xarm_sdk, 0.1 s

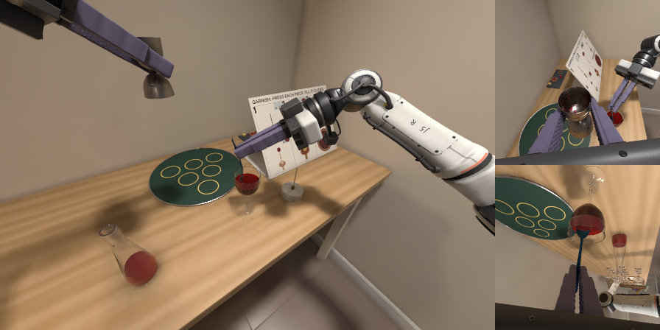R 489 34 214, -4 86 -50, -100 -5 0, 7. L 484 178 386, 65 -49 -58, -60 -80 0, 44. Base. Head 3 36. Camera 157 4 419, 80 4 -59, 4 -100 0
right.set_servo_cartesian([488.7, 34.4, 214.1, 179.8, 59.8, -87.5])
right.set_gripper_position(44)
left.set_servo_cartesian([483.9, 178.1, 385.9, 179.9, -54.3, -37.1])
left.set_gripper_position(290)
base.move(0.0, 0.0, 0.0)
head.move(2.6, 36.5)

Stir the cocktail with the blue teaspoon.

right.set_servo_cartesian([478.6, 36.0, 215.1, 180.0, 59.9, -87.4])
right.set_gripper_position(2)
left.set_servo_cartesian([483.7, 177.9, 386.2, 179.9, -54.3, -37.1])
left.set_gripper_position(225)
